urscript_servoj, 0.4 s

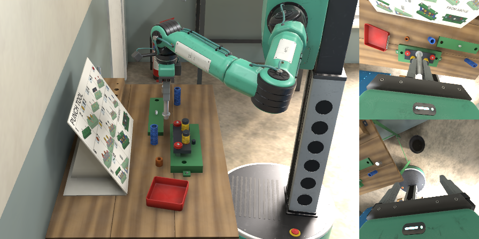R joints 113 54 -92 118 -71 98 -115, 477 -241 336, 0 0 -100, 0 -100 0, 110. L joints 68 84 -59 119 92 -99 44, 445 455 226, 0 0 -100, 16 -99 0, 15. Torso joints 650. Base. Camera 234 1751 962, 11 -84 -53, -99 -14 2
servoj([1.9665, 0.9510, -1.6043, 2.0562, -1.2309, 1.7148, -2.0151]) # right
rq_move(0) # right
servoj([1.1859, 1.4651, -1.0318, 2.0778, 1.6115, -1.7234, 0.7695]) # left
rq_move(219) # left
set_torso([0.650])
set_base([0.000, 0.000, 0.0000])

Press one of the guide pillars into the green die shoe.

servoj([1.9654, 0.9497, -1.6053, 2.0538, -1.2323, 1.7148, -2.0164]) # right
servoj([1.0697, 1.7238, -1.1211, 2.1142, 1.6103, -1.4943, 0.5709]) # left
rq_move(255) # left
set_base([0.000, 0.000, 0.0003])
